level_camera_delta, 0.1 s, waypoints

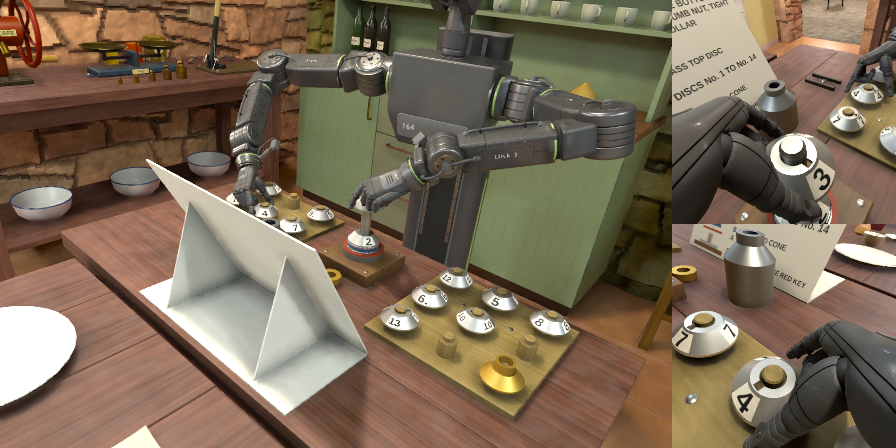R -147 552 1159, 49 85 -20, -38 0 -92, 58, tips 13 -9 104, 12 86 105, 6 36 62, -8 34 55, -18 33 50. L 103 431 970, -16 84 51, 95 0 31, 45, tips 13 0 105, 13 -77 106, 5 -38 53, -9 -35 47, -18 -35 43. Base. Camera 1346, 3 45 89, 100 -8 0

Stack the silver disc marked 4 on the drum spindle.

R501500500500500500501t500500500i500501500m500500500r500500500l501500499 L500548500499500500484t500489501i500510501m500500500r501502501l501501501 B500500500
